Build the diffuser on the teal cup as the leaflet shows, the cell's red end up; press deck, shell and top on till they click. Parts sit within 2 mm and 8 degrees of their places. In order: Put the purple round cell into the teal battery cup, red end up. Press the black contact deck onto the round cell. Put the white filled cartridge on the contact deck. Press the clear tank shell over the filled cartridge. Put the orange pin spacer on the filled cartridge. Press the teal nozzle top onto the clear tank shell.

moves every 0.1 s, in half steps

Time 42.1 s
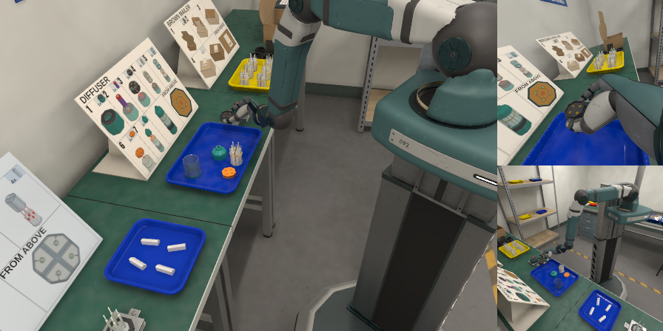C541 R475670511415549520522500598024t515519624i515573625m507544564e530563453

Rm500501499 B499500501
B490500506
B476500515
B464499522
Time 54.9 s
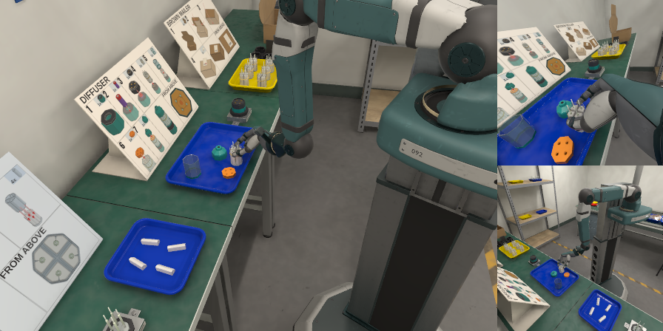C541 R483676474418557507508500600018t515524624i516570625m506543573e524560443

R500486500m500500497
R500474500t501511498m500500497
R500462500m500500497
R500458500m500500497
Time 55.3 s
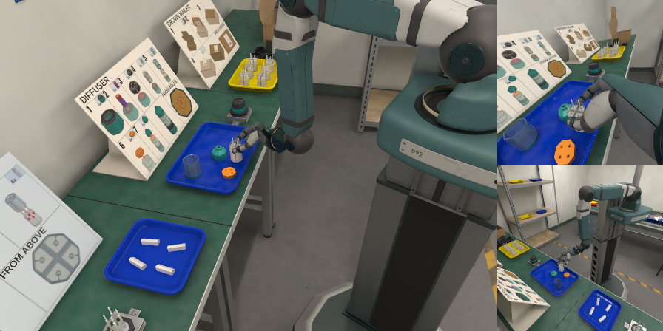C541 R483671474418557507508500600018t515524625i516570625m506543569e524555443

R501472498
Rm500500497
R498498499
hold
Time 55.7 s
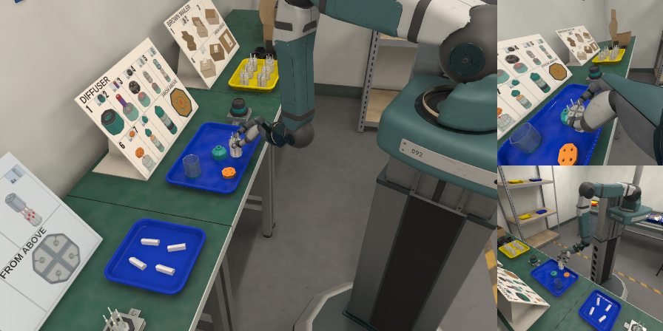C541 R483667474418557507508500600018t515524625i515570625m506544566e524552443

Rm500501498
hold
B496500497
B484500490
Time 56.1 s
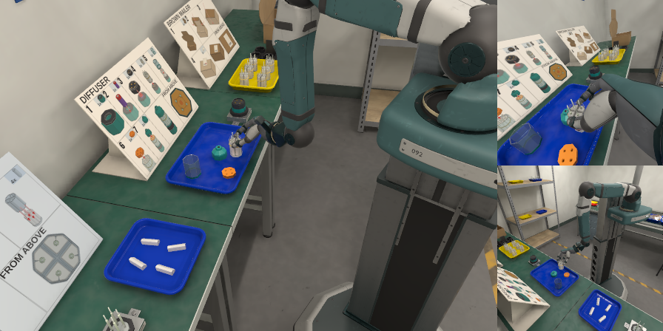C541 R483667475418557507508500600018t515524625i515570625m506544564e524552443

B469501481
B460501473
R504500506 B461501473
B473501481
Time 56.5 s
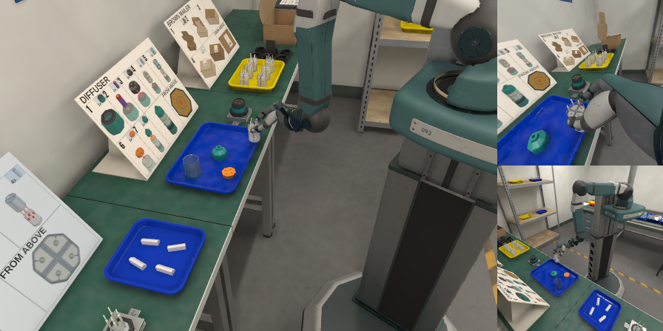C541 R499667494419557512514500599018t515524625i515570625m506544564e536552458

R496500494
hold
hold
hold
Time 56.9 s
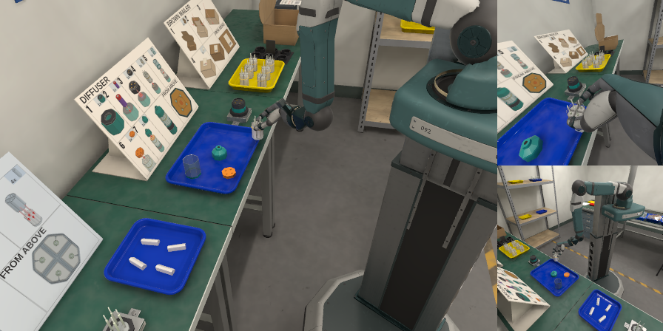C541 R500667495419557513516500599018t515524625i515570625m506544564e539552461

hold
hold
hold
hold
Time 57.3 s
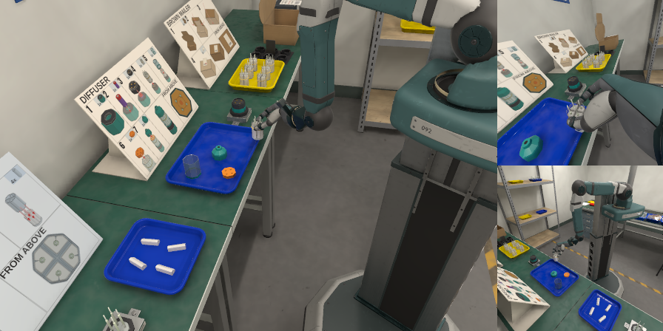C541 R500667495419557512515500599018t515524625i515570625m506544564e539552461

hold
R494486515
R486474533500502500500
R479468556500504500500
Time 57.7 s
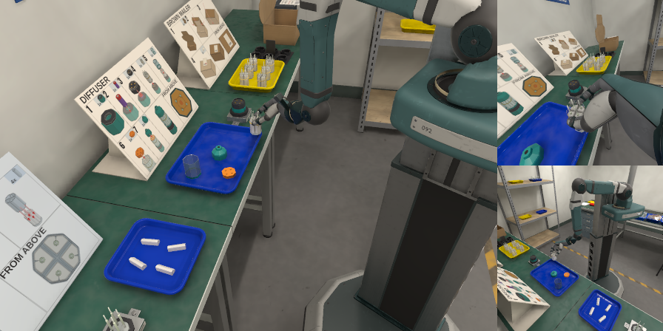C541 R498664499419557513516500599018t515524625i515570625m506544564e540549461

R474468574500506500500
R468470586500506500500
R466472592500506500500
R465476594500506500500
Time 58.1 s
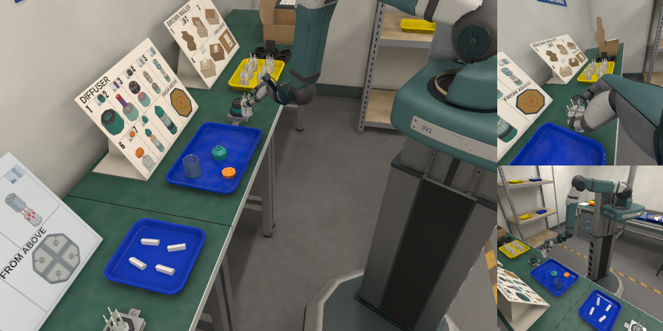C541 R491658518419557516520500598018t515524625i515570625m506544564e542545462

R467480595500506500500
R470488587
R475496576500504500500
R483508556
